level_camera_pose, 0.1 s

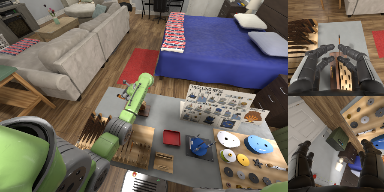R 772 542 -89, 64 77 -2, -50 44 75, 126, tips 18 -74 147, 18 74 147, -18 74 147, -18 -74 147. L -140 631 497, -61 78 17, 30 2 95, 7, tips 19 11 146, 18 -12 146, -18 -11 146, -18 11 146. Base. Head 12 52. Camera 817, 0 79 62, 100 0 0
R693635228564577498450544575126t500500500i500500500m500500500r500500500 L465658374439578517530502595007t500500500i500500500m500500500r500500500 B500500500 E500500

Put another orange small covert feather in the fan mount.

L469658367444580520542506591010t500502501i500499500m500498501r500501500
